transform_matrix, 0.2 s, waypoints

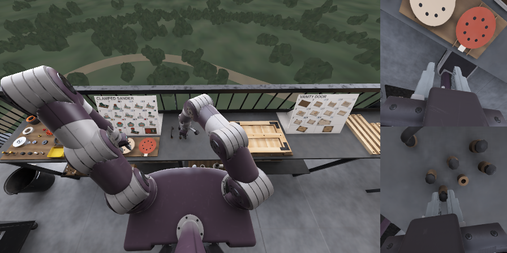R 454 20 42, 1 1 -100, 92 -39 1, 15. L 298 359 191, -1 0 -100, 34 -94 0, 34. Base. Camera 12 0 870, 53 -2 -85, -3 -100 0
right matrix: 0.389 0.921 0.012 0.454 0.921 -0.389 0.010 0.020 0.014 0.007 -1.000 0.042; gripper: 0.015
left matrix: 0.942 0.337 -0.007 0.298 0.337 -0.942 -0.004 0.359 -0.007 0.001 -1.000 0.191; gripper: 0.034
base: 0.000 0.000 0.000

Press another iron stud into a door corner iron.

right matrix: 0.389 0.921 0.010 0.454 0.921 -0.389 0.009 0.018 0.012 0.006 -1.000 0.070; gripper: 0.000
left matrix: 0.942 0.337 -0.006 0.298 0.337 -0.942 -0.004 0.359 -0.007 0.002 -1.000 0.191
